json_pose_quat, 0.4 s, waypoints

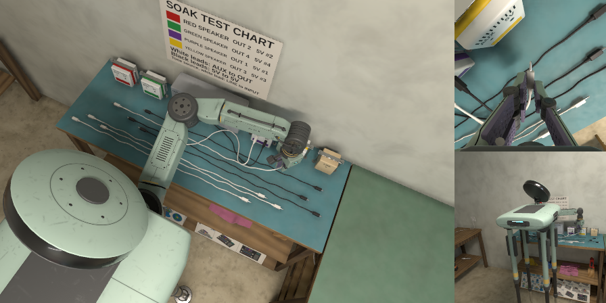R 650 -310 85, 3 -2 -100, -62 -78 0, 10. Base. Camera 87 -270 1225, 41 13 -90, 44 -90 7
{"arm": {"position": [0.650, -0.310, 0.085], "rotation": [0.005, 0.944, -0.330, 0.017], "gripper": 0.010}, "base": [0.000, 0.000, 0.000]}

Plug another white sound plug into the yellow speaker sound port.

{"arm": {"position": [0.666, -0.309, 0.073], "rotation": [0.002, 0.998, -0.051, 0.020], "gripper": 0.000}}
